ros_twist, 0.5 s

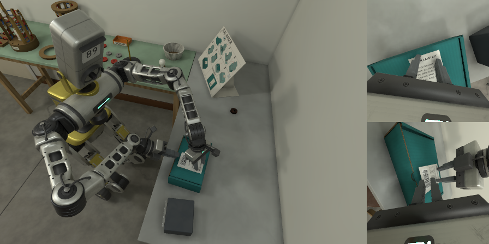R 479 -3 108, 78 41 -48, 49 9 87, 14. L 594 16 90, 25 -9 -97, -34 -94 0, 35. Base. Camera 656 -395 907, -23 57 -79, 89 45 7

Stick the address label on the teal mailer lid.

right_twist: {linear: {x: -0.078, y: -0.121, z: 0.070}, angular: {x: -0.17, y: 0.30, z: -0.03}}
right_gripper: {position: 0.014}
left_twist: {linear: {x: -0.051, y: -0.010, z: 0.026}, angular: {x: 0.01, y: 0.00, z: 0.00}}
left_gripper: {position: 0.035}
cmd_vel: {linear: {x: 0.000, y: 0.000}, angular: {z: 0.000}}
